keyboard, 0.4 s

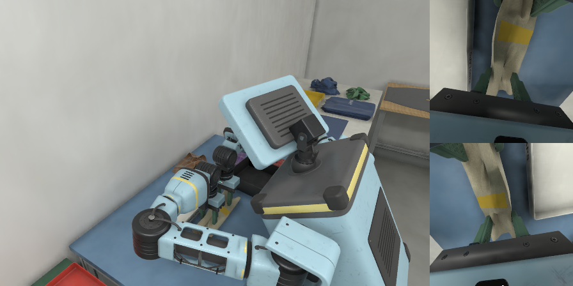R 32 782 884, 0 100 -1, -84 0 54, 40. L -28 781 785, 0 100 0, 84 0 -54, 42. Base. Camera 821, 0 50 86, 100 1 0

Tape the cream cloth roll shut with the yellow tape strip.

R> x8 L> x8
